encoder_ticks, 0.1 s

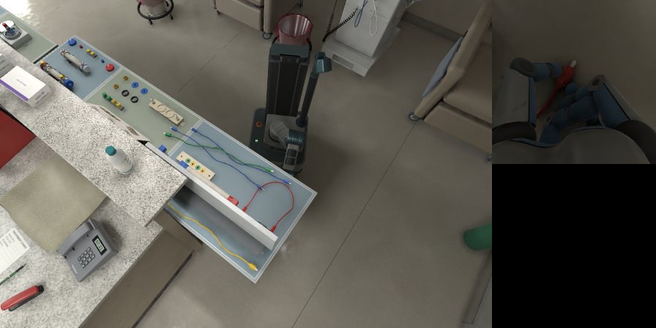R joints -43 49 98 77 -34 36 7, 381 251 8, -47 50 -73, 87 13 -47, 15, tips 0 -39 158, -17 0 125, 0 -4 144, 23 0 95. Torso joints 27. Base. Camera 1176 -28 2247, -40 -9 -91, -15 99 -3
1562,2604,3161,2920,1663,2455,2129,15,0,-39,158,-17,0,125,0,-4,144,23,0,95,27,0,0,2048

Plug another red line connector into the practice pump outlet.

1564,2601,3168,2912,1663,2455,2130,12,0,-38,158,-20,0,121,0,-9,142,23,0,99,27,0,0,2048
